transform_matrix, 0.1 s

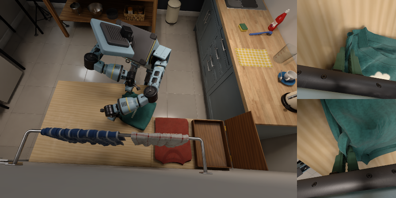R 364 111 23, 17 0 -98, 98 4 17, 7. L 600 120 23, -17 -1 -98, -98 -4 17, 9. Base. Camera 812 479 1131, -39 -16 -91, -46 89 4
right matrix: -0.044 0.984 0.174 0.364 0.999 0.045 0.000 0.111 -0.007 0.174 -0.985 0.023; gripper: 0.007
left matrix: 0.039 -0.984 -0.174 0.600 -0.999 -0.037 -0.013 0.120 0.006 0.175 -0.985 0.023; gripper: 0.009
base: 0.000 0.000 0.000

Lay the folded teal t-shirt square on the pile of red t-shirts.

right matrix: -0.061 0.985 0.160 0.364 0.998 0.065 -0.019 0.107 -0.029 0.158 -0.987 0.039; gripper: 0.005
left matrix: 0.058 -0.985 -0.161 0.599 -0.998 -0.052 -0.038 0.121 0.029 0.163 -0.986 0.034; gripper: 0.005
